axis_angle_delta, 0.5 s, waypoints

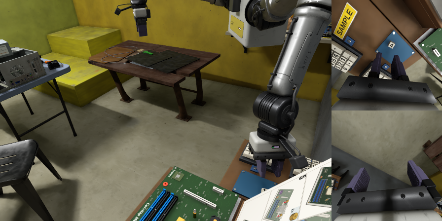R 552 26 1088, 1 1 -100, 17 -99 -1, 94. L 201 733 870, -1 18 -98, 100 -7 -3, 26. Base. Camera 449 1133 1338, 2 -84 -54, -100 3 -8

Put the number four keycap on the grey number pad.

right position: 0.0 0.0 0.0
left position: 1.1 2.7 -1.1; rotation: -0.48 0.05 -0.88 20.6
base: 0.0 0.0 0.0
